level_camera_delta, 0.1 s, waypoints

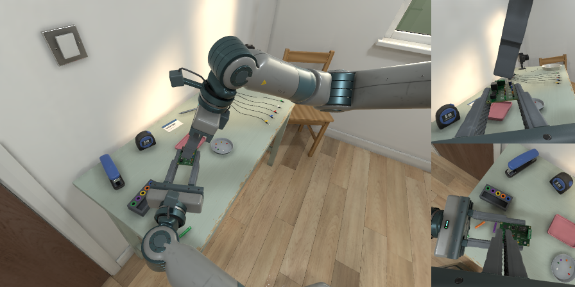R -61 384 368, -37 93 4, 11 0 99, 4. L -67 437 405, 11 0 99, 99 0 -11, 44. Camera 1390, 2 69 72, 100 -3 0

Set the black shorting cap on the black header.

R500514499500500500496 L500500500500500500490
